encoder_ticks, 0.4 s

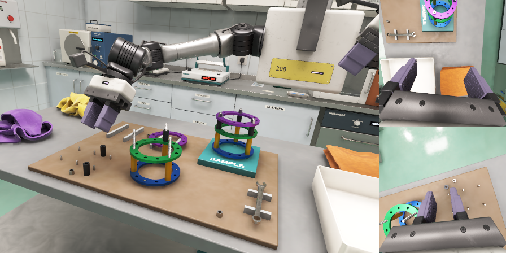R joints 62 58 -60 88 -126 64 36, 654 -435 129, 61 -6 -79, -11 -99 -1, 30. L joints 76 31 -52 115 -80 97 -18, 435 64 296, -7 -45 -89, -98 19 -2, 94. Torso joints 338. Camera 1055 -87 317, -89 -29 -34, -34 94 8
2751,2706,1368,3050,617,2772,2461,30,2911,2398,1459,3352,1134,3155,1844,94,338

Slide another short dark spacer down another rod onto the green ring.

2723,2654,1357,2941,600,2695,2416,30,2911,2398,1458,3351,1134,3155,1844,94,338
